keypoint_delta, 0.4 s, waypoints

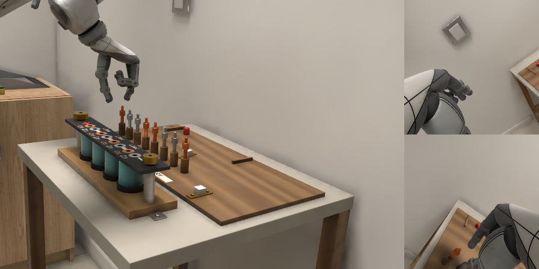R -183 231 1073, 2 100 1, 85 -2 52, 16, tips 15 27 134, 17 72 135, 6 47 80, -11 44 71. L -365 38 1231, 0 100 0, -81 0 -59, 104, tips 9 10 133, 25 -112 135, 6 -113 135, -11 -113 131. Base. Camera 343, 2 28 96, 100 -7 0

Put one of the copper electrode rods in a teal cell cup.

R504506509512500507490500498t500510498i501490497m500500498r500500500 L500500500 B500500500
